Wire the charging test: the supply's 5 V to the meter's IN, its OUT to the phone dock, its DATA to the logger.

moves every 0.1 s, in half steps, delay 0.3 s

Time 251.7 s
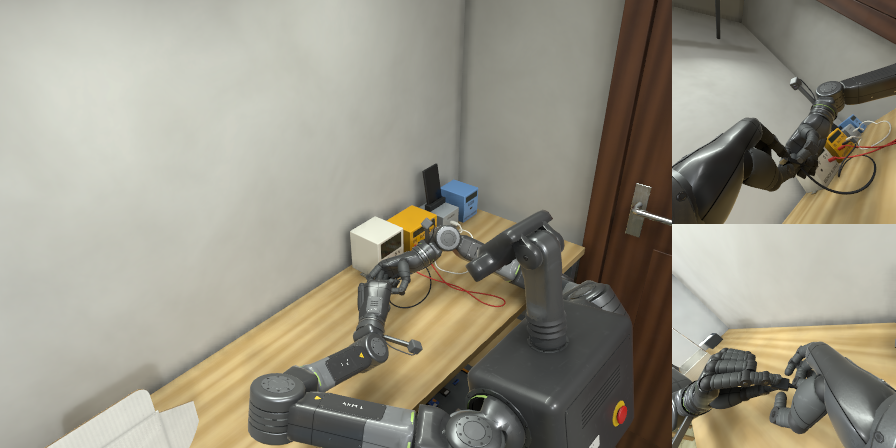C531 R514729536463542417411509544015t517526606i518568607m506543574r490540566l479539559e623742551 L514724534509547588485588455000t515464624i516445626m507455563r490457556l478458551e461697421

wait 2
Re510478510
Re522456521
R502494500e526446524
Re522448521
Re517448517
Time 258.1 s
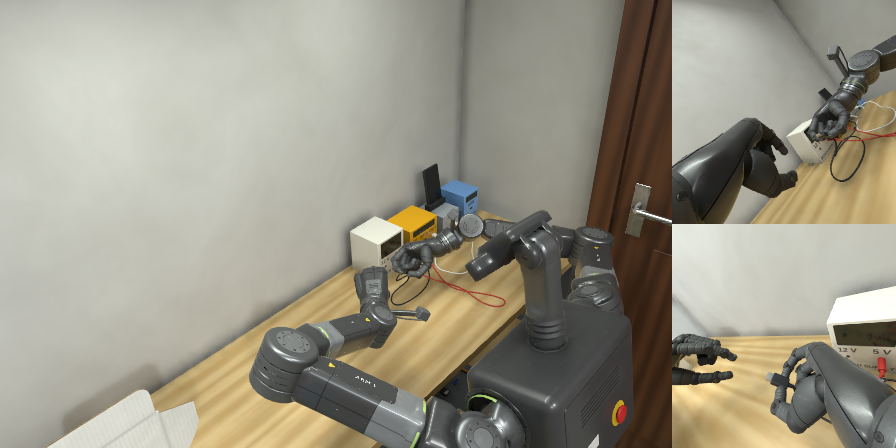C531 R530730555450550429418500557004t520533606i521558609m507545563r490543556l478542551e649716554 L511720532503572569504569428015t515474625i515432626m506457574r490459566l478461560e468671423

R569502571508538490500 L495506531472482478500
R569502569508538490500 L495504531474482478500e560456540
R569506567506536489500 L495508531476482476500e548476540
R565504568506536489500 L494510534477482475500e540488542
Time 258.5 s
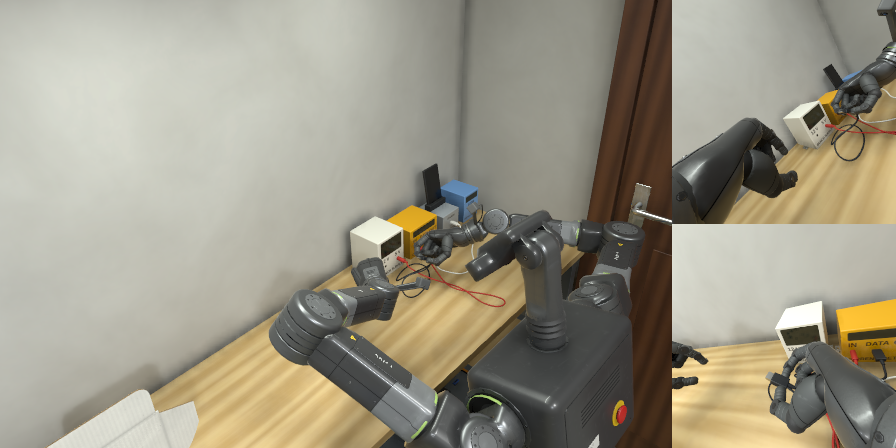C531 R544731572437558447436500577004t521533606i520558609m507545563r490543556l478542551e663709548 L511721538506585553522550416015t515474625i515432626m506457574r490459566l478461560e479658431

R563504568506536489500 L494512538477482474500e532500543
R562506566504536489500 L496516537479482473500e513522542
R562506566502538487500 L499518539481482471500e489550541
R560506565504538487500 L499518539483482471500e470572538
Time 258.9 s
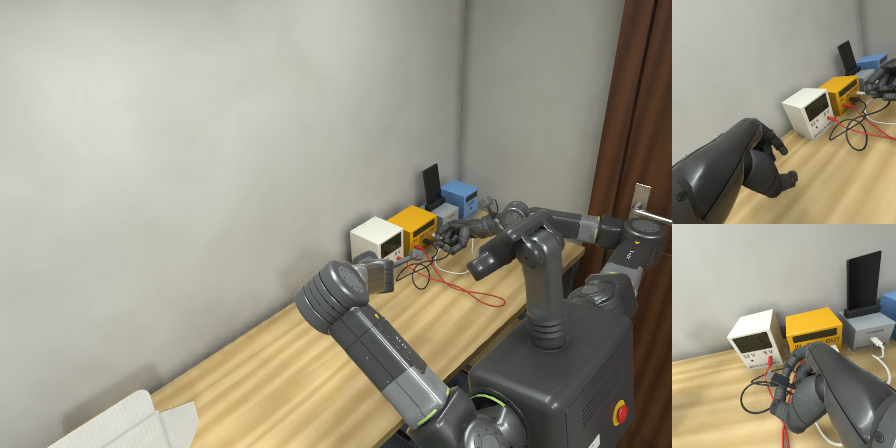C531 R559732588430565468458499591004t521533606i520558609m507545563r490543556l478542551e671704542 L510724545515591538540529413015t515474625i515432626m506457574r490459566l478461560e489651439

R556506563504536487500 L499524539485484470500e473580541
R553508562502536487500 L498524537487486474500e484572537
R553508562500538490500 L502518522e493550528
R553508562500538490500 L501504506497498494500e498520511
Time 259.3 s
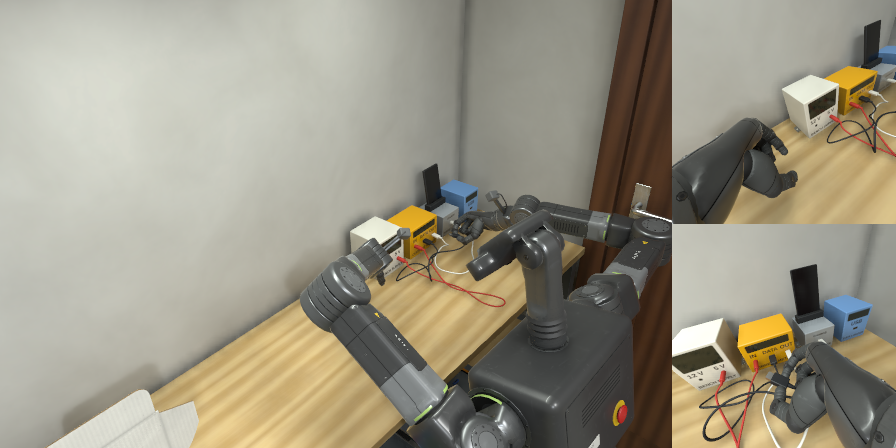C531 R572734603430571489484500599004t521533606i520558609m507545563r490543556l478542551e675703540 L510728554530592527554507416015t515474625i515432626m506457574r490459566l478461560e488660447

R549508559500536488500
R547510559498536488500
R543512560498538488500
R541512560498538488500
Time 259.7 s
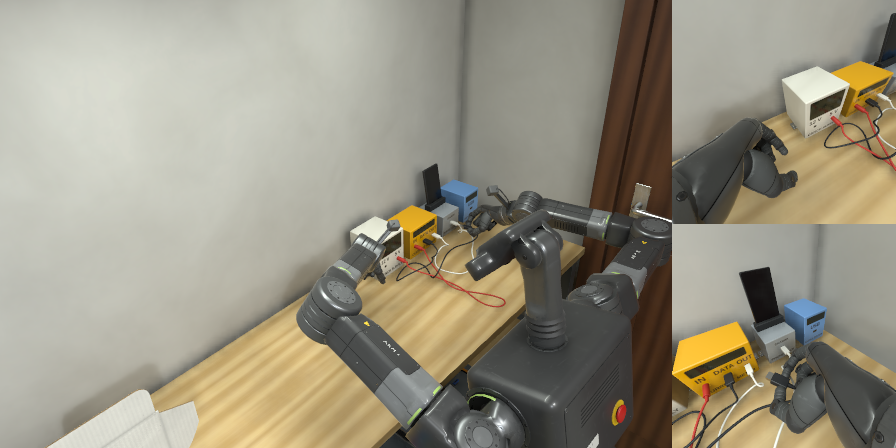C531 R585737619437577509513500599004t521533606i520558609m507545563r490543556l478542551e673703541 L511731559539589523559495420015t515474625i515432626m506457574r490459566l478461560e486670452

R537512559496538489500t500508496i501486491
R534512557496538489500
R530514558496538489500
R526514558496536490500
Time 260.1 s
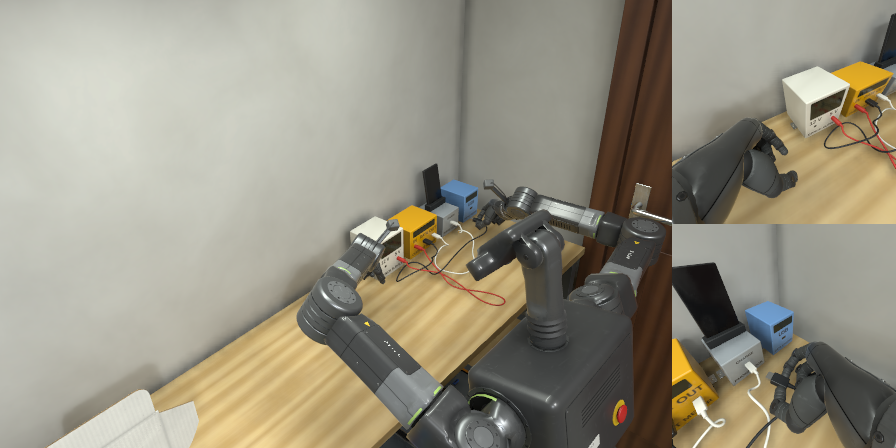C531 R593740631446581521536500593004t521533606i520558609m507545563r490543556l478542551e669706544 L510731559539589523560495420015t515474625i515432626m506457574r490459566l478461560e486670452

R519516562497534492500e433514534
R511516561497530494500t498508496i503487492
R495512556499520496500
R487508543500508498500
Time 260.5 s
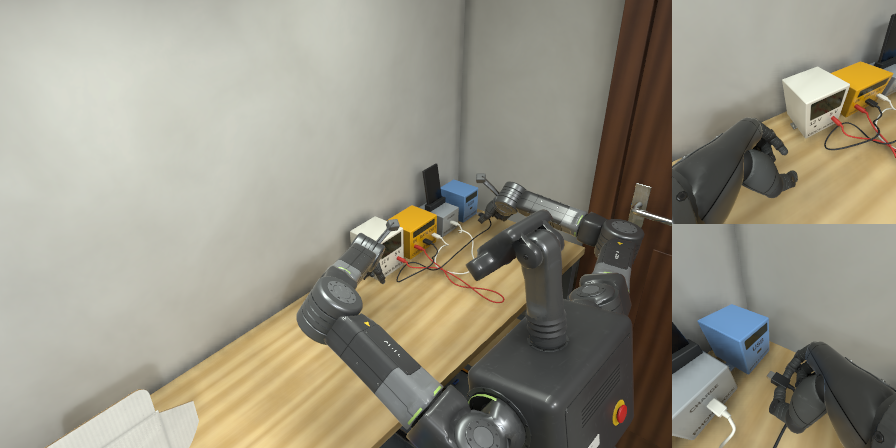C531 R601744646460586532562500579004t522532606i518558608m507545563r490543556l478542551e656710552 L510731559539589523560495420015t515474625i515432626m506457574r490459566l478461560e486670452

R488502524
hold
hold
R499496496
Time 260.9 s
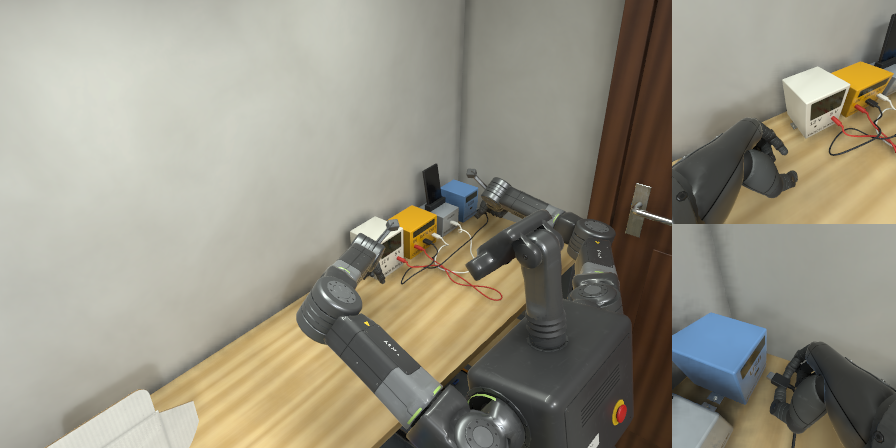C531 R600747656466588534570499571004t520532606i518558608m507545563r490543556l478542551e645712556 L510731559539589523560495420015t515474625i515432626m506457574r490459566l478461560e486670452

hold
hold
R500496498
hold
